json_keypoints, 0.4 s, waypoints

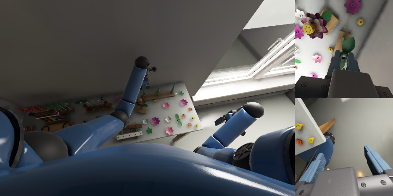R 328 -479 137, 0 0 -100, 0 -100 0, 94. L 550 56 185, 0 1 -100, 92 39 0, 19. Base. Head 3 62. Camera 94 4 869, 47 2 -88, 5 -100 0
{"right": {"points": [327.5, -479.2, 257.3, 327.5, -422.2, 137.3, 327.5, -536.2, 137.4]}, "left": {"points": [549.7, 55.0, 305.1, 567.8, 63.3, 185.2, 531.9, 48.2, 185.0]}, "base": [0.0, 0.0, 0.000], "head": [0.050, 1.077]}

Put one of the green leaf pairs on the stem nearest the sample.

{"right": {"points": [327.9, -479.4, 257.1, 327.9, -422.4, 137.1, 327.9, -536.4, 137.1]}, "left": {"points": [552.1, 54.7, 273.3, 569.7, 62.6, 153.3, 535.0, 46.2, 153.3]}, "base": [0.0, -0.1, 0.000], "head": [0.048, 1.077]}
